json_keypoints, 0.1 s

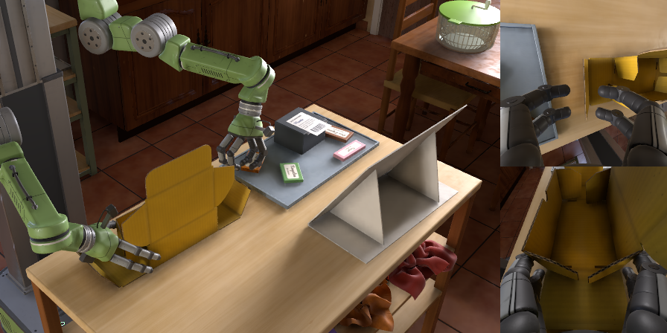R 559 -97 32, 2 76 -65, 100 -3 0, 126, tips 19 -76 145, 18 75 146, -18 72 147, -18 -74 147. L 576 250 95, 15 -38 -91, -12 -92 36, 36, tips 18 26 130, 18 -26 130, -18 -26 131, -18 26 131. Base. Camera 1498 -717 1068, -55 60 -59, 73 69 3
{"right": {"points": [556.0, -188.7, 109.3, 485.7, -95.0, 31.8, 631.7, -99.3, 31.8], "thumb": [18.6, -76.4, 145.4], "index": [18.4, 75.1, 145.6], "middle": [-18.4, 72.2, 147.1], "ring": [-18.4, -73.9, 146.8]}, "left": {"points": [557.8, 295.1, 204.6, 572.3, 223.8, 105.0, 578.8, 275.9, 84.6], "thumb": [18.2, 26.3, 130.4], "index": [18.4, -26.0, 130.4], "middle": [-18.4, -25.9, 130.8], "ring": [-18.4, 25.8, 130.5]}, "base": [0.0, 0.0, 0.000]}

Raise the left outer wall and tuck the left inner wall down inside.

{"right": {"points": [556.0, -188.7, 109.3, 488.2, -95.0, 31.8, 629.1, -99.2, 31.7], "thumb": [18.6, -73.8, 146.4], "index": [18.4, 71.5, 147.0], "middle": [-18.4, 71.5, 147.0], "ring": [-18.4, -73.5, 146.8]}, "left": {"points": [558.5, 295.8, 199.9, 574.5, 224.7, 100.3, 579.0, 277.6, 79.6], "thumb": [18.2, 26.1, 130.1], "index": [18.4, -26.5, 130.9], "middle": [-18.4, -25.5, 130.6], "ring": [-18.4, 25.4, 130.6]}}
